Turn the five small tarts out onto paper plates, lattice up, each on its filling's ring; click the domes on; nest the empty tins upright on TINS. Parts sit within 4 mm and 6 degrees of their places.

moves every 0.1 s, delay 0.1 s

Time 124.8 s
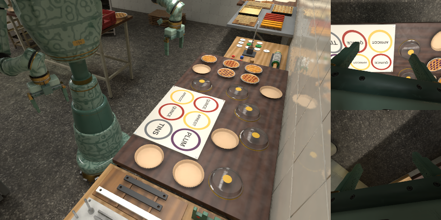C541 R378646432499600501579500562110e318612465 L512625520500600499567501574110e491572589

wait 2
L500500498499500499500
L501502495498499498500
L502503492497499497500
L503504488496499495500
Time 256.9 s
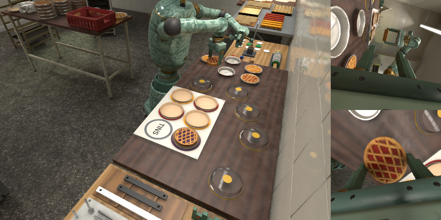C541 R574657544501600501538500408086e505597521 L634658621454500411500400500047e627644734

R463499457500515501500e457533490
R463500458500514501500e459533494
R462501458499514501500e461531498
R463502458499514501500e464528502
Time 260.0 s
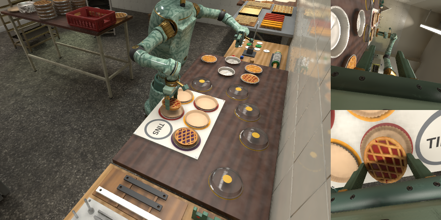C541 R509679471501600501453501412086e462632526 L634658621454500411500400500047e627644734

R500511499
R501516499
R501518499
R500514500
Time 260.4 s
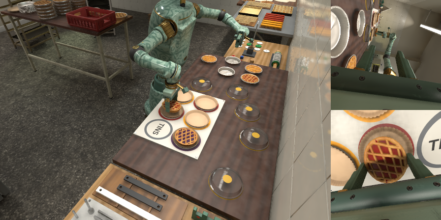C541 R509685471500600501453501412086e463633526 L634658621454500411500400500047e627644734

R500507500
hold
R500500501500500500520
hold
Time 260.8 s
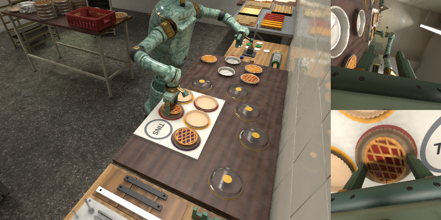C541 R509688471500600501453501412086e463633526 L634658621454500411500400500047e627644734

hold
hold
R499499500
R499498500
R500495500
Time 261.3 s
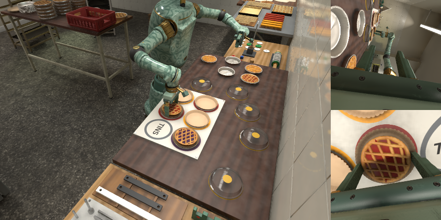C541 R509688471500600501453501412106e462633526 L634658621454500411500400500047e627644734

R500492500
R500489501500500500504
R499486501
R499485500
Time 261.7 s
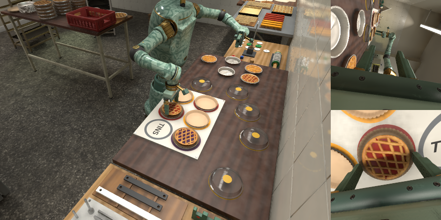C541 R509683471500600501453501412110e462632526 L634658621454500411500400500047e627644734

R500491500
R500497500
hold
hold
R504498504500498499500 L501501499500502496533
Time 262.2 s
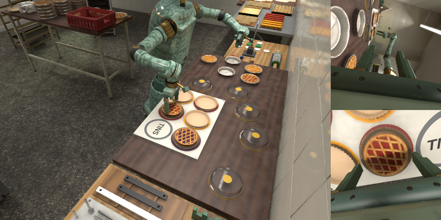C541 R509681471500600501453501412110e463632526 L634658621453500411500400500047e627644734

R509498508500497498500 L503502497501504492500
R518498514501494497500 L505504494501507486500
R526497520502491496500 L507505492501510480500
R535496527502489494500 L509507490502512475500
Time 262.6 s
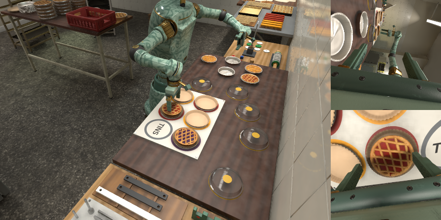C541 R515680475504600502460503409110e463632526 L636660620447509415484401500080e630642727

R542497532502487492500 L511508489502514471500
R544497534503486492500e508499497 L512509488502516470500
R545496535503486492500 L514509488502516469500
R546495535503485491500 L515509488502515469500
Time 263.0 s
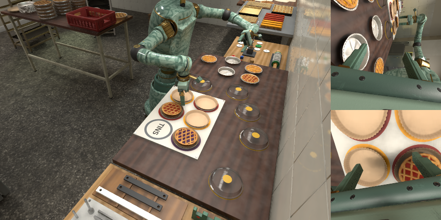C541 R533679489513599506478509403110e466630524 L641664614439535429444417507080e635636713

R545496536503485491500 L515508488502515469500
R545496536503486491500 L515509488503515469500
R545496535503486491500 L516509488503515469500e502477472
R545496536503485491500 L517508488502515469500
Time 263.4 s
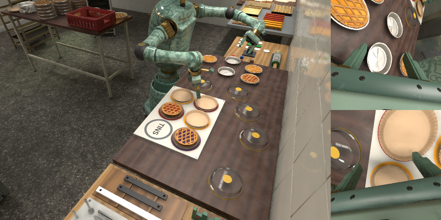C541 R553677503523596514501514401110e474625521 L648668609448563443416450522080e637627700

R545496536503485491500 L517507488502515469500
R545496536503486491500 L516506489502513473500
R545497536503486491500 L513504491501511477500
R545498536503485491500 L510503494501508484500
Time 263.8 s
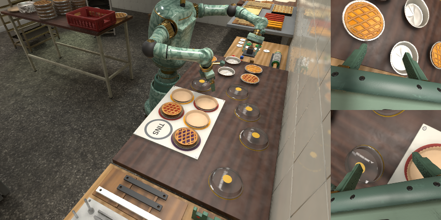C541 R572676519530592524525517404110e487619517 L655671604468583454409488540080e636621692

R544499536503485491500e537488496 L506502496501505490500
R544500536503486491500e538491499 L503500498500502495500
R545500536502486491500
R544501536502486491500
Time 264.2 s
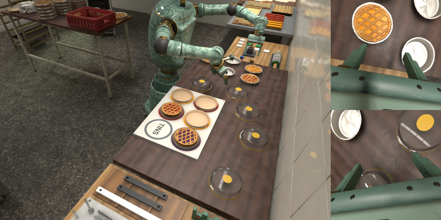C541 R592676534535587535547516413110e504615516 L658672602477587456411500546080e636619690

R544501536503486491500 L499500501500500500500
R544501535503486491500
R544501535503486491500
R544501536503486491500
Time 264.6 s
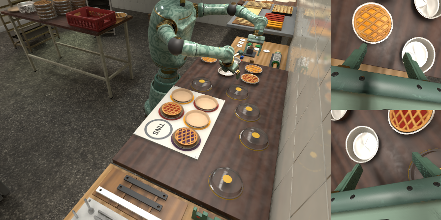C541 R611677549536581546566512426110e523618519 L657672602477587456411500546080e636619691

R543501535502486491500e546509516
R542503534502486491500
R540504533502487491500
R534505528502489493500
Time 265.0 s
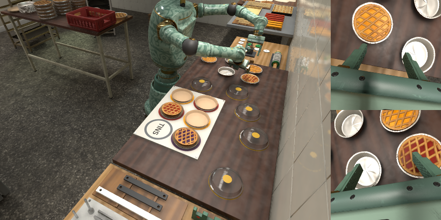C541 R629679564534575556581506442110e542623527 L657672602477587456411500546080e636619691

R528505523502491494500 L499500500
R520504516501494495500
R512503510501497497500
R505501504
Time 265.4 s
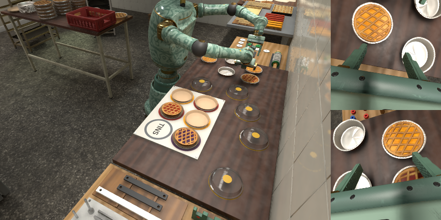C541 R640681572533571562588501453110e552628534 L657672602477587456411500546080e636619691

R501500501500500499500
hold
hold
hold
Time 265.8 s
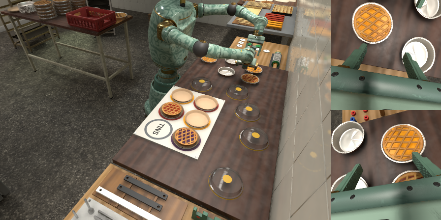C541 R641681573533571562588500453110e552628534 L657672602477587456411500546080e636619691

B502500500
B506500501
B511500501
B514500501
B515501501
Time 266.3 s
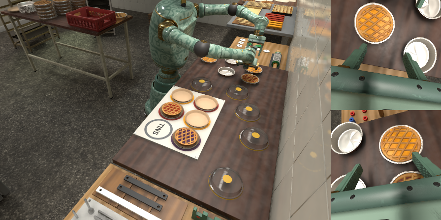C541 R644681572533571562588500453110e556628532 L660672601477587456411500546080e639620689

B515501501
B514500500
B512500500
B509500501
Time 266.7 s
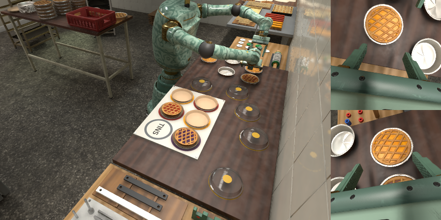C541 R650681569533571562589500453110e562628529 L666672599477587456411500546080e645620687

hold
hold
hold
hold
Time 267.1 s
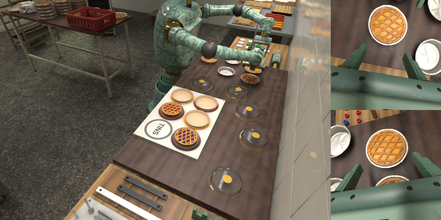C541 R652681569533571563589500454110e563628529 L668672598477587456411500546080e646619686

hold
hold
hold
R500504501 L499506499
